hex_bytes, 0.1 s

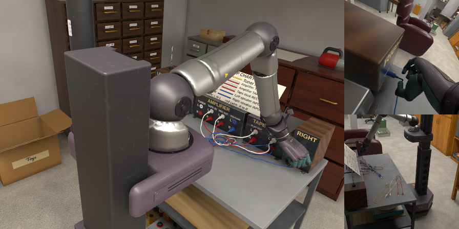R 531 651 891, 21 96 20, 69 0 -72, 12, tips 17 28 106, 18 66 108, 7 43 74, -10 40 66, -21 39 60. Base. Camera 697, 3 46 89, 100 -6 0

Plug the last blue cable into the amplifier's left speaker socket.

7CA81D75680882476ADC9800800800800800800800800800800800800800800800800800800
